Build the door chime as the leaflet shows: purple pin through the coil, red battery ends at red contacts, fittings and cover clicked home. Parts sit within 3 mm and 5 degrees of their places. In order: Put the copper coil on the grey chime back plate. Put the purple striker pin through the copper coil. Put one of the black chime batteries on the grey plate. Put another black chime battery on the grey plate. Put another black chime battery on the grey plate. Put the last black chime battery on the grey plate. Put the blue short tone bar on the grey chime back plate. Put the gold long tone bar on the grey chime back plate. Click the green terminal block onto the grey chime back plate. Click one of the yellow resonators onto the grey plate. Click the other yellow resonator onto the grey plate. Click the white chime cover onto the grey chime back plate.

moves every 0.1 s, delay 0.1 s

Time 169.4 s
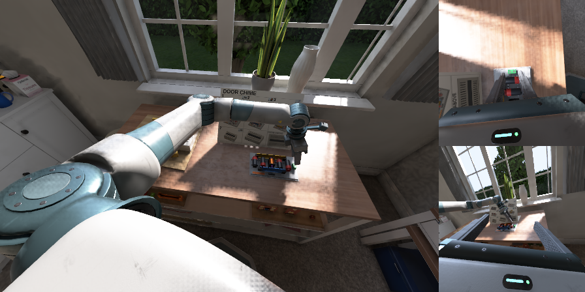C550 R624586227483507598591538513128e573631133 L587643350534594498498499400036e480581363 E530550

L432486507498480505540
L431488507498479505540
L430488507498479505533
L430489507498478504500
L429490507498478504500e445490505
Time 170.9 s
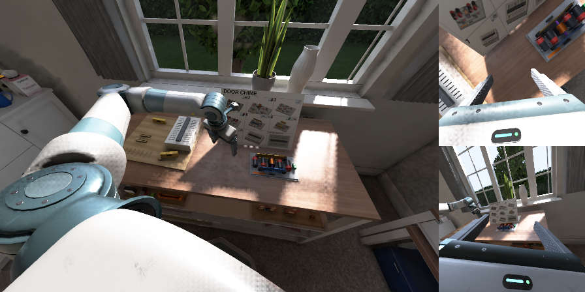C550 R625586227483507598591538513128e573631133 L498635361513597521582502443108e408572361 E530550

L430503507502478501500
L430504507503478500500
L430505506503478500500
L430505507504479499500
L431505507504479499500
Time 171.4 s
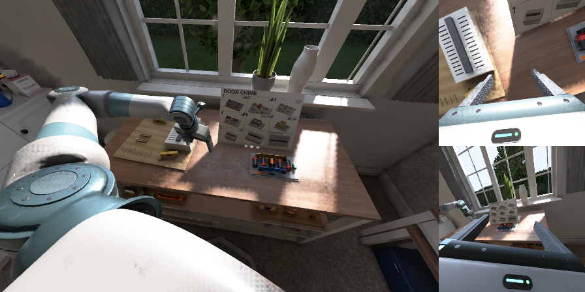C550 R625586228483507598591538513128e574631133 L472637364507596527595502468108e383567346 E530550

L430506507504479499500
L431506507504479499500
L435506507504480499500
L441505506504482499500
L452504504504485499500
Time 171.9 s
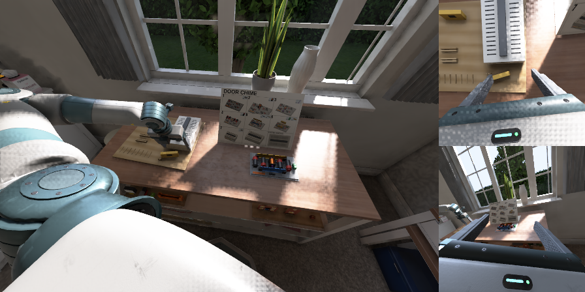C550 R625586228483507598591538513128e574631133 L444640368500594533600501498108e364558327 E530550

L464503503503489499500
L479502501502493499500
hold
hold
hold
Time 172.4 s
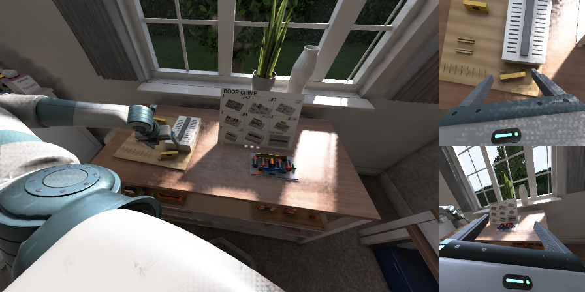C550 R625586228483507598591538513128e574631133 L435641368497593536600500508108e359553320 E530550

hold
hold
hold
L501499499
hold
hold
L501499500
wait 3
L500506499
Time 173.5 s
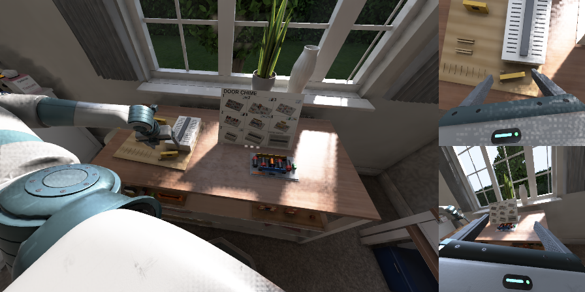C550 R625586228483507598591538513128e574631133 L435641369497593536600500508108e360554320 E530550

L499514499
L499525499
L499531500
L500532500
L500528500
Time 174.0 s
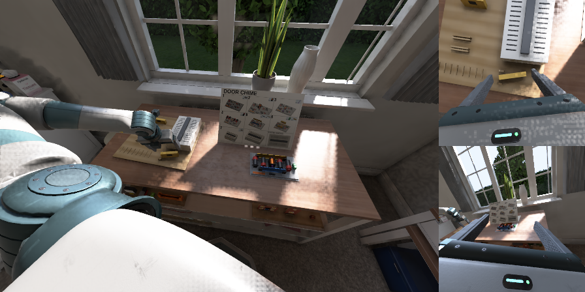C550 R625586228483507598591538513128e574631133 L435650369497593536600500508108e361556323 E530550

L500521499
L500515499
hold
hold
hold
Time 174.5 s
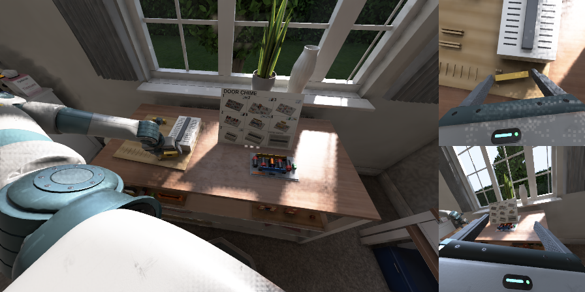C550 R625586228483507598591538513128e574631133 L435657369497593536600500508108e362559325 E530550

L500500499500500500460
L500499499500500500460
L500499499500500500460
L500499499500500500490
L500498500500500500490
L500494500500500500490
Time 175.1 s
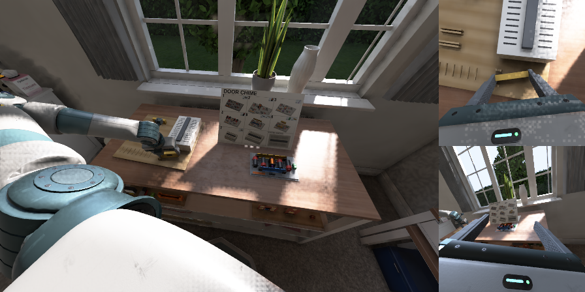C550 R625586228483507598591538513128e574631133 L435657368497593536600500508089e362559325 E530550

L500488500
L500480499
L500473499
L500473499
L500477499
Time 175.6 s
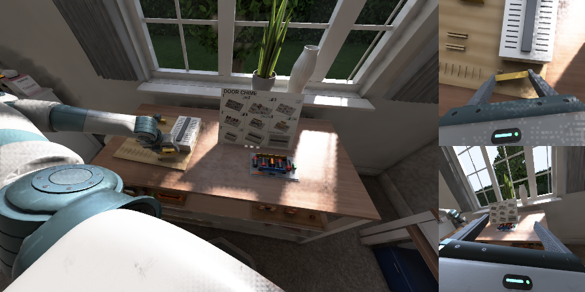C550 R625586228483507598591538513128e574631133 L435649369497593536600500508089e361556323 E530550

hold
L500493499
hold
hold
hold
L508498499500501500500
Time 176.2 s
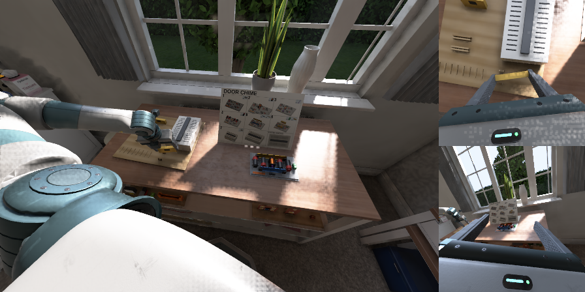C550 R625586228483507598591538513128e574631133 L435646368497593536600500508089e360555322 E530550

L518496498
L534494497500502500500
L547493496500502500500e529524537
L559492494500503500500e539528546
L566491493e549530552
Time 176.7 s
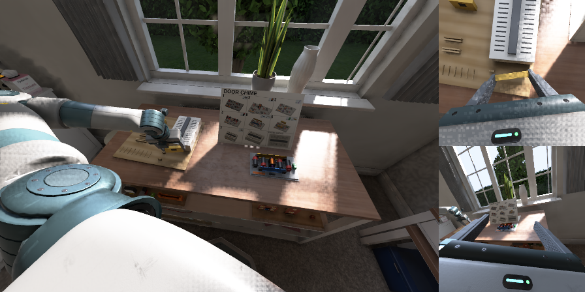C550 R625586228483507598592538513128e574631133 L452644367498593535600500505089e369562332 E530550

L568492491500503501500e559531554
L569493490500503500500
L569494489500504500500
L569494488
L569495487500503500500e576523539
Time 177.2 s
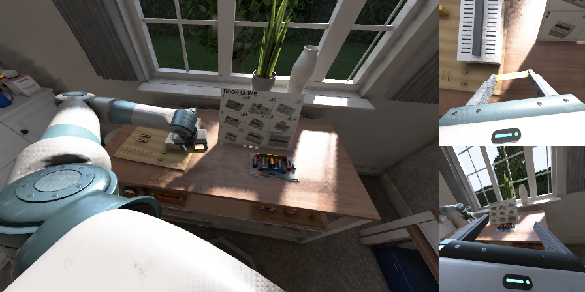C550 R625586228483507598591538513128e574631133 L478642363499594535600500501089e395575353 E530550

L569496486500503500500e578520534
L569497486501504500500e579519528
L568498485501504499500e578515522
L568499484500503499500e579503520
L568500483500503499500e578495517
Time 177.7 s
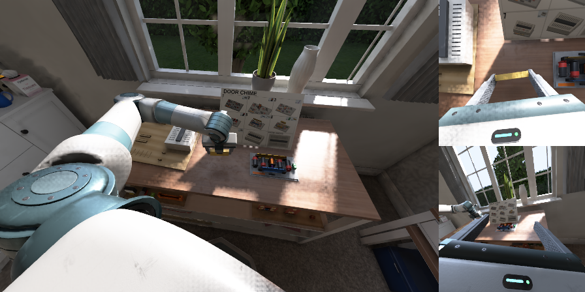C550 R625586227483507598591538513128e573631133 L510641357501593536600500496089e428582365 E530550

L568500482500504499500e578485514
L567502482e577490507
L566502481500504500500e575493502
L566504480500503500500e575490498
L566505479500504499500e571490494
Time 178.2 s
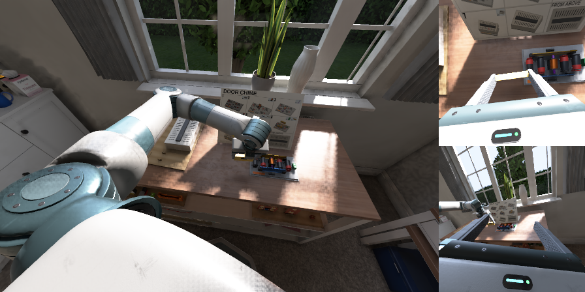C550 R625586227483507598591538513128e573631133 L538643349502593536600501492089e460578368 E530550

L565506479500504499500e568495489
L562507478500504499500e562502485
L557506479
L545505483500502499500
L532504487500502499500
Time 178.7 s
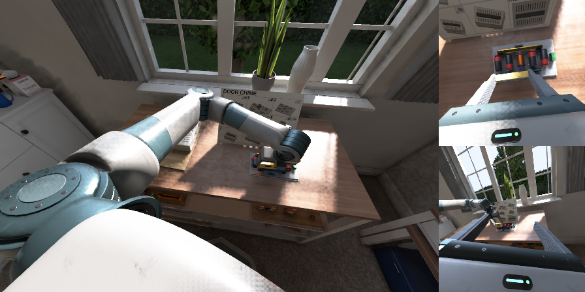C550 R624586227483507598591538513128e573631133 L561645341504593535599501488089e486578362 E530550

L518502493
hold
hold
hold
hold
hold
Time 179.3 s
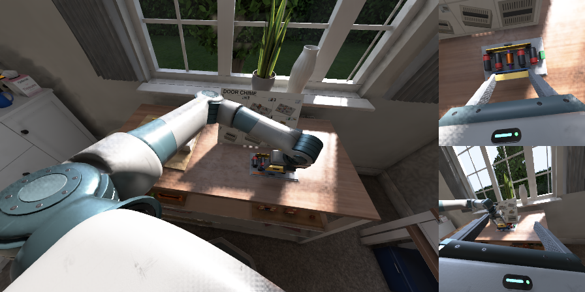C550 R624586227483507598591538513128e573631133 L566646340505593535599500486089e490578361 E530550

hold
L498499500
L497499500
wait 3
L498508500
L498516500
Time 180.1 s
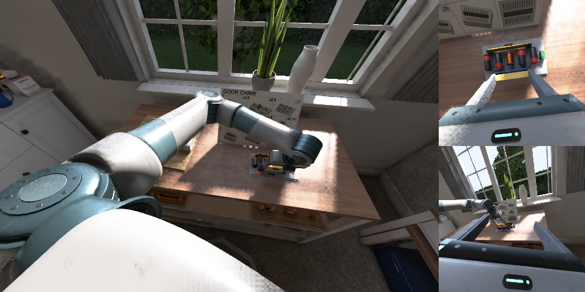C550 R624586227483507598591538513128e573631133 L565646340505593535599500486089e490579361 E530550

L498524500
L499524500
L499518500
L499510500
L499505499
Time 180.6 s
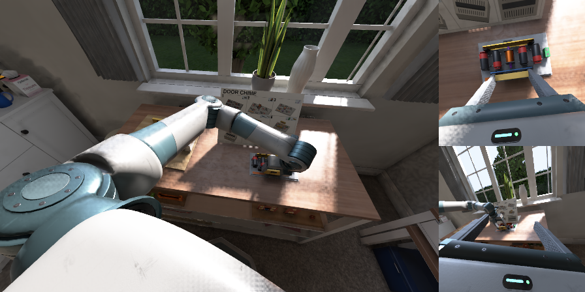C550 R624586227483507598591538513128e573631133 L565655340505593535599500486089e489584359 E530550

L499503499
L499506500
L499509500
L499508500
hold
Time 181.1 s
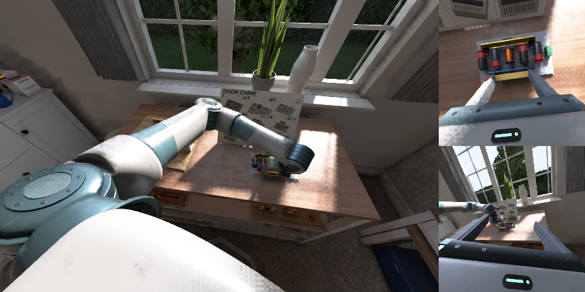C550 R624586228483507598591538513128e573631133 L565658340505593536599500486089e489585359 E530550

hold
hold
L498501500
L498498500
L498497500
hold
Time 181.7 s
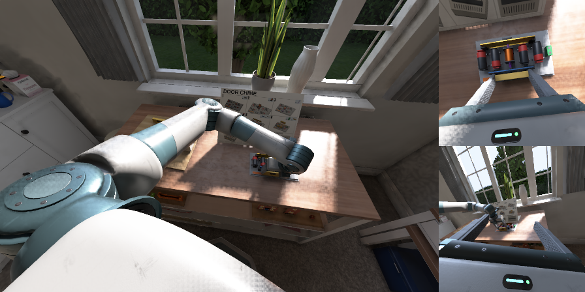C550 R624586228483507598591538513128e573631133 L565657340505593535599500486089e489585359 E530550

hold
L499497499500500500514
L499497499500500500509
hold
hold
L499498500
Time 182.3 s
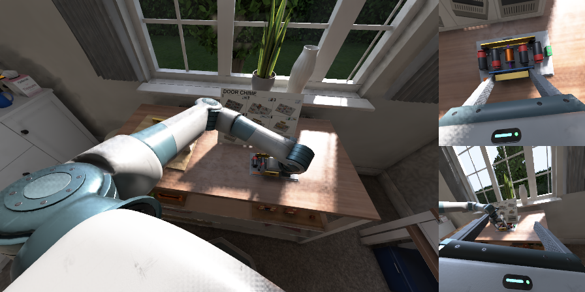C550 R624586227483507598591538513128e573631133 L565657340505593535599500486098e489585359 E530550

L499492500
L498484500
L494472503e498480507
L487464507e490476511
L472467516
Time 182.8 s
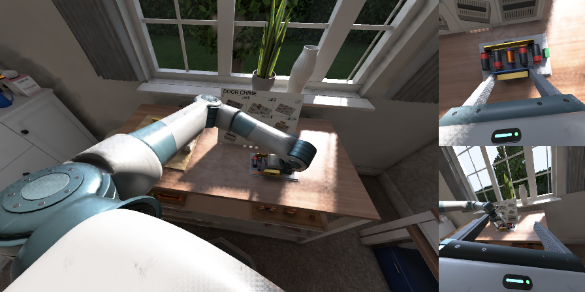C550 R624586227483507598591538513128e573631133 L563648341505593536599500486098e488580361 E530550

L458475524501501500500
L446484532
L442487535501501500510
L440489535501501500500e432485514
L441489535
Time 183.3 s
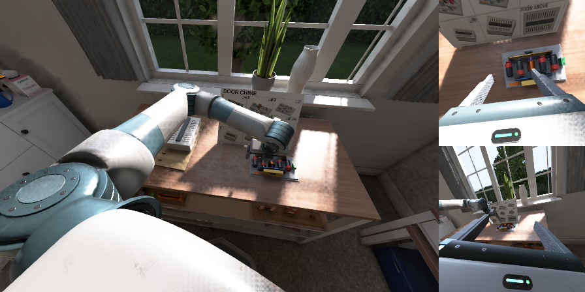C550 R624586227483507598591538513128e573631133 L541641354506593537599500485108e465574368 E530550

L440490535501501500500
L440490535
L440491535501501500500e427486497
L440491535501501500500e427484493
L440493535
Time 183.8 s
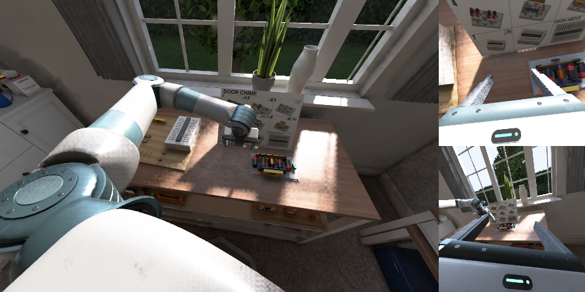C550 R625586227483507598591538513128e573631133 L516637370507592538599499483108e434568369 E530550

L440495535501501500500
L440497535501501500500
L440498535501501500500e433490476
L440499535501501500500e439488474
L440500536501501500500
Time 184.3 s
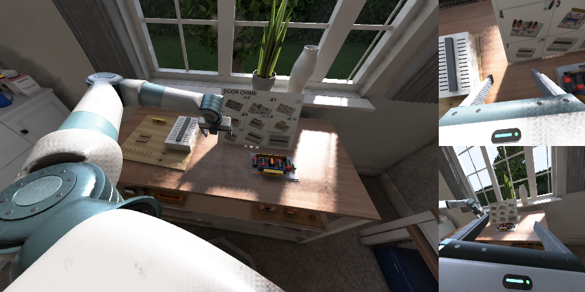C550 R625586227483507598591538513128e573631133 L494636383508592538598499481108e405563361 E530550

L440502535501501500500
L440502535502501500500
L440503535
L440504535502501500500
L441505535e464492471
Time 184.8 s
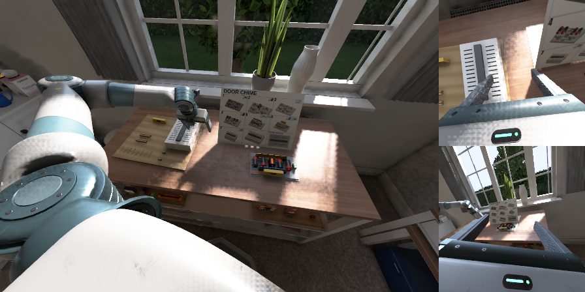C550 R625586228483507598591538513128e574631133 L469638399509591540598500480108e384560348 E530550

L441506535501501500500
L441506535501501500500
L441506535502501500500
L441507535502501500500
L441507535502501500500
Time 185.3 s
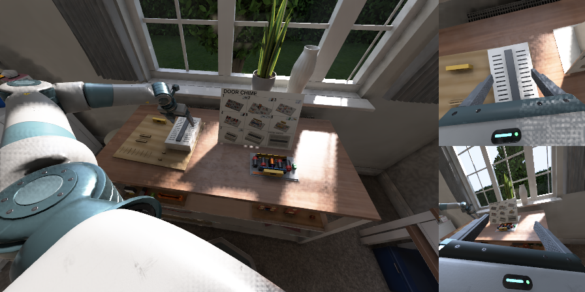C550 R625586228483507598591538513128e574631133 L445641414509591541598500478108e373558337 E530550

L441507535
L441507535502501500500
L441509534
L442509533502501500500
L445508531
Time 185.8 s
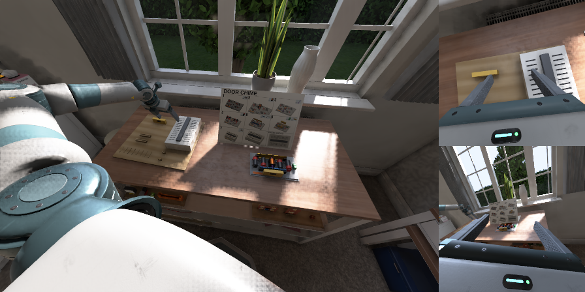C550 R625586228483507598591538513128e574631133 L420645429511590542597499476108e369559333 E530550

L450507528
L460506524
L470505518501501500500
L482502511
hold
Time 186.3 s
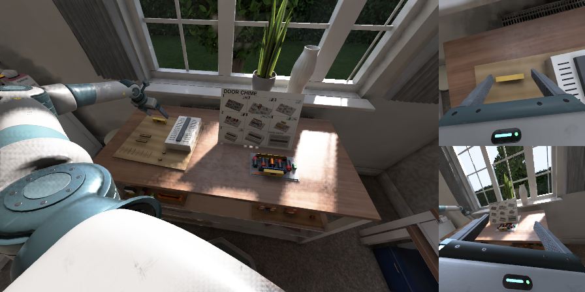C550 R625586228483507598591538513128e574631132 L404648439512590542597499475108e370560334 E530550

L497498500501500501500
hold
hold
L500499499
hold
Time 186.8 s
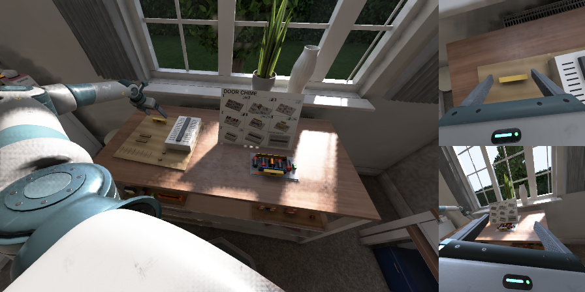C550 R625586228483507598591538513128e574631133 L403648439511590543597500475108e370560334 E530550

L500500499
L500505499e501498501
L500511499e503499503
L501516499
L500519499
L500517499
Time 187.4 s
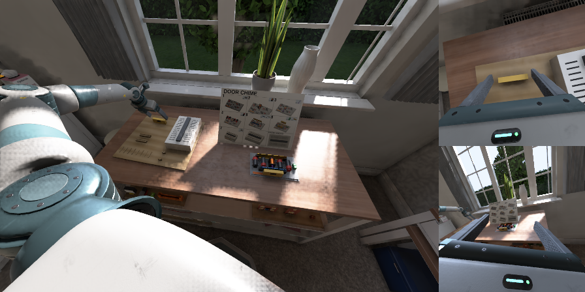C550 R625586228483507598591538513128e574631133 L403654439511590543597500475108e372560336 E530550

L500512499
L501507499
hold
hold
L499498499500499500460
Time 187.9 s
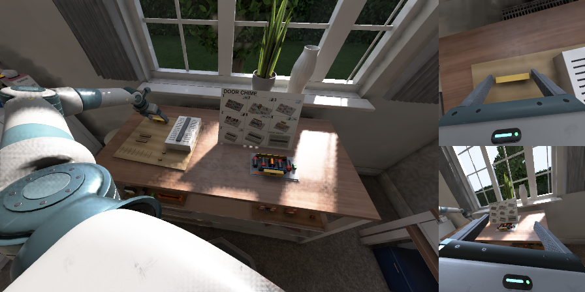C550 R625586228483507598591538513128e574631133 L403658439511590543597500475108e373562337 E530550

L499498499500499500460
L500498499500500500460
L500498499500500500490
L500497499500500500490
L500493499501500500490
L500487499
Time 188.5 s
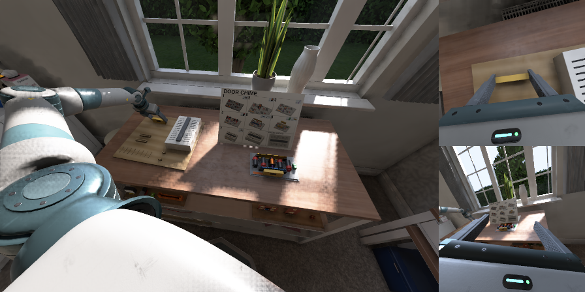C550 R625586228483507598591538513128e574631133 L403657439511590543597500476089e372561337 E530550

L500479498
L501472498
L501472499
L500476499
L500485499
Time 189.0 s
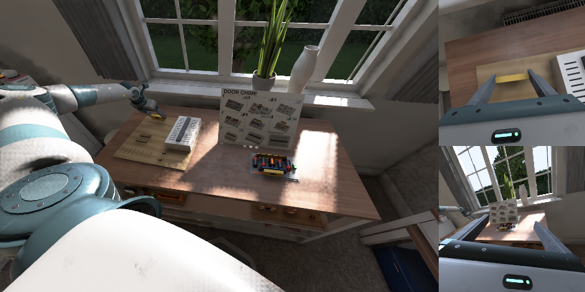C550 R625586228483507598591538513128e574631133 L403649439511589543597500476089e370559334 E530550

hold
hold
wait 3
L501498499
L502497499
hold
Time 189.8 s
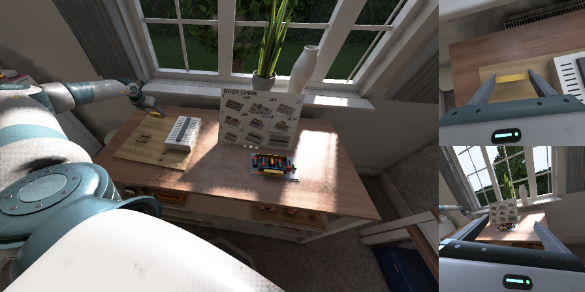C550 R625586228483507598591538513128e574631133 L403646439511589543597500475089e370559334 E530550

hold
hold
L501492498
L504484497
L513474493
L526468488
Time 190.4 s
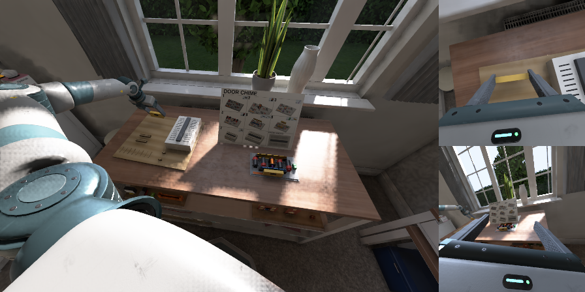C550 R625586228483507598591538513128e574631133 L404643439511589543597500475089e369558333 E530550

L541471482500499500500
L552477477
L560484474499499500500
L562487474
L563488473499499500500
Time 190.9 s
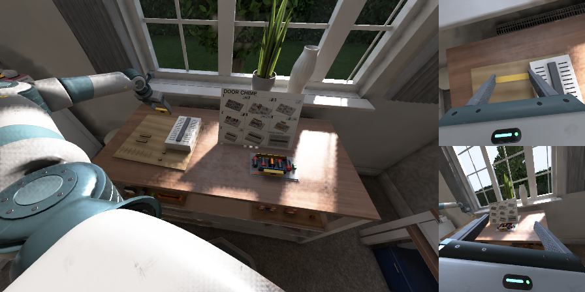C550 R625586228483507598591538513128e574631133 L423634431510590543597501477089e369557334 E530550

L563487473e514498517
L563487473500499499500
L563488473500499499500
L563491473
L563493473500499500500
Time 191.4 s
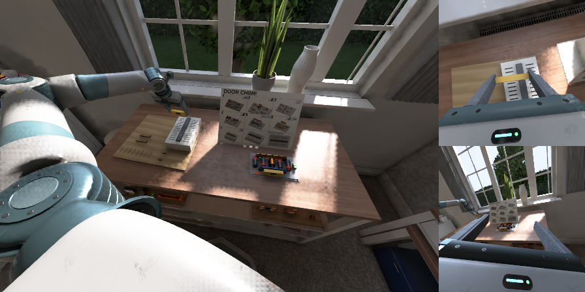C550 R625586228483507598591538513128e574631133 L452629419510590543598500478089e377557342 E530550

L563495473e533500529
L563497473500499500500
L563499473500499500500
L563501472
L563503472500499500500
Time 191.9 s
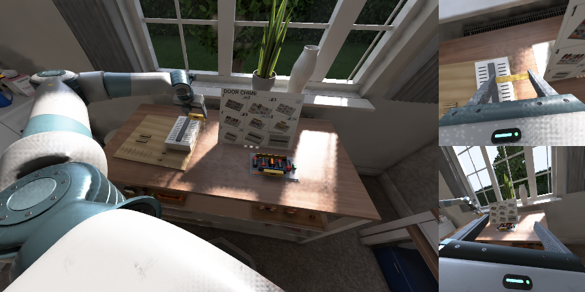C550 R625586228483507598591538513128e574631133 L478628408509590544598500480089e392558354 E530550

L563505472
L563506473500499499500e555507527
L563507473500499499500e558506525
L563508473e562507523
L562509473500499500500e565511520
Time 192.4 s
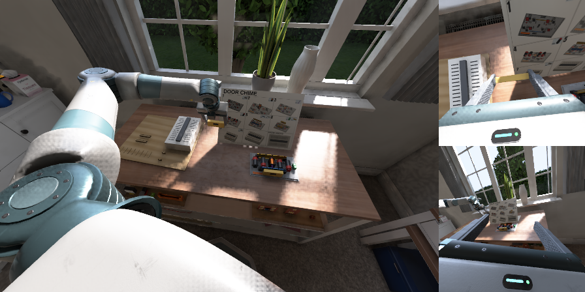C550 R625586227483507598591538513128e573631133 L505631397508590544598500482089e415562365 E530550

L562510473500499500500e567510517
L562510473500499500500
L562511473500499500500
L561512473500499499500
L561513474500499499500
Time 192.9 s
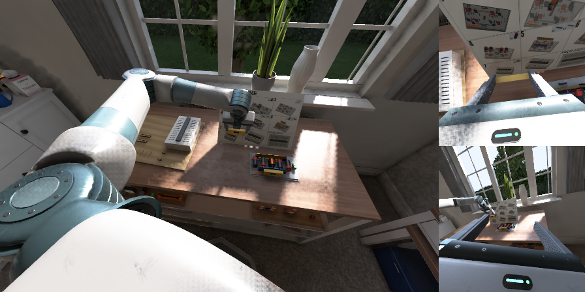C550 R625586227483507598591538513128e573631132 L531636385507590543599500483089e443566370 E530550

L561513474e569513497
L561514473500499500500e569512494
L560514474e569511490
L556514476500499499500
L550512478
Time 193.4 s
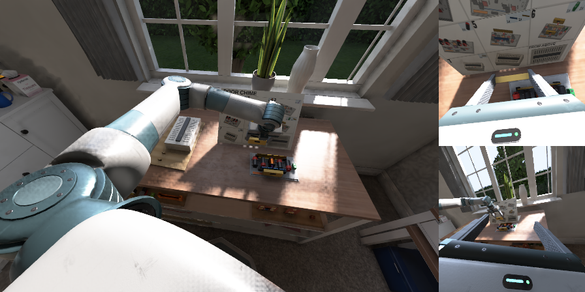C550 R624586227483507598591538513128e573631133 L557642375506590543599501485089e471572368 E530550

L540510482
L531508486501500499500
L518504492
L508501496
hold
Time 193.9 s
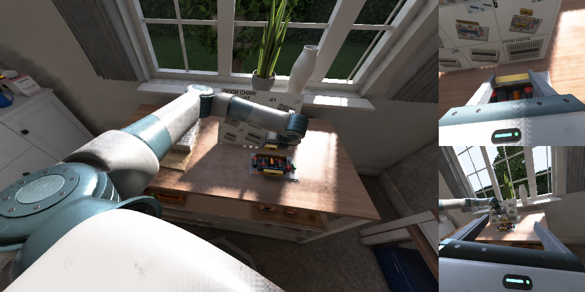C550 R624586227483507598591538513128e572631133 L569646370506589544599500486089e484575364 E530550

L499499499
hold
hold
hold
L499499500500499500500
L498500500
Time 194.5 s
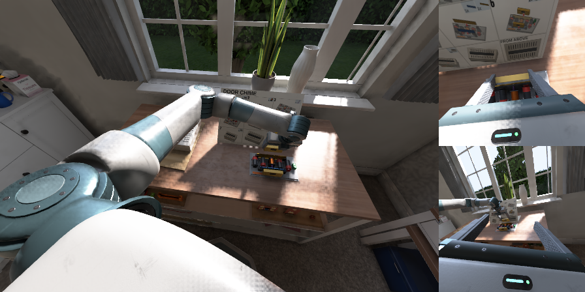C550 R624586227483507598591538513128e573631133 L570646369506590544599500486089e484575364 E530550

hold
L498500500
L498499500
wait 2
L499508500
L499516500
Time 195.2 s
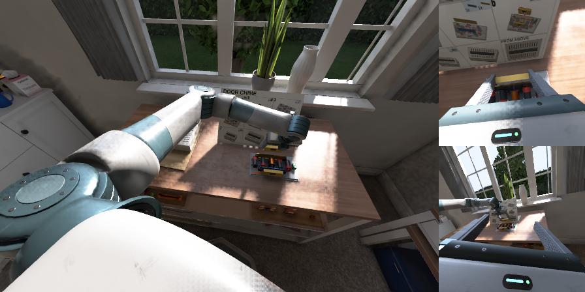C550 R624586227483507598591538513128e573631133 L569646370506590544599500486089e484575364 E530550

L499524500
L499524500500501500500
L499518500
L499510499
L499505499
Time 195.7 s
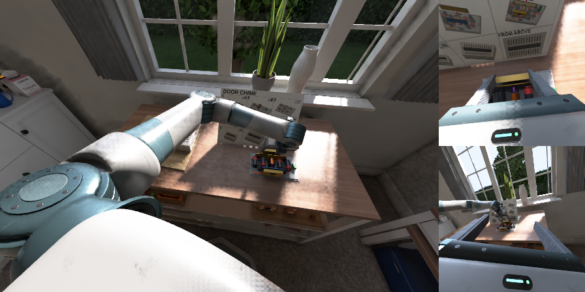C550 R624586227483507598591538513128e573631133 L569655370506590544599500486089e484580362 E530550

L499503499
L499506500
L499509500
L498508500
hold
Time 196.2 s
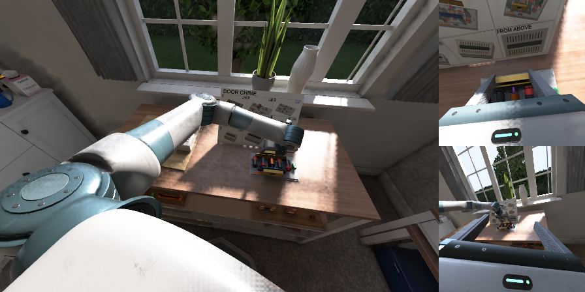C550 R624586227483507598591538513128e573631133 L569657370506590544599500486089e484582362 E530550

hold
L499500500
L499498500
L499497500
hold
hold
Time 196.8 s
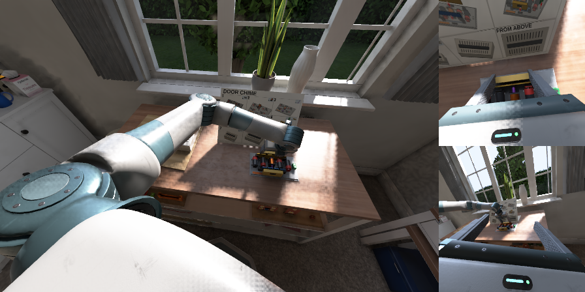C550 R624586227483507598591538513128e573631133 L569657370506590544599500486089e484582362 E530550

L499497500500500500514
L499497500500500500509
hold
hold
L499498499
L499491499
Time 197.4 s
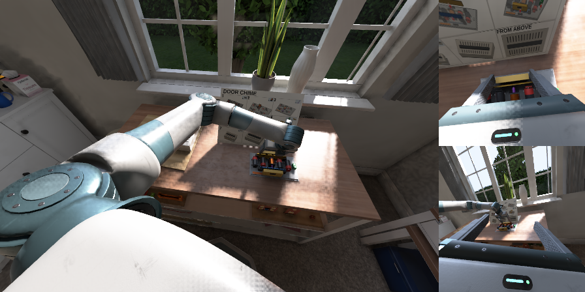C550 R624586227483507598591538513128e573631133 L569657370506590544599500486098e484582362 E530550

L498482500e501488503
L493470502e494480507
L485462505
L467465510
L450472516
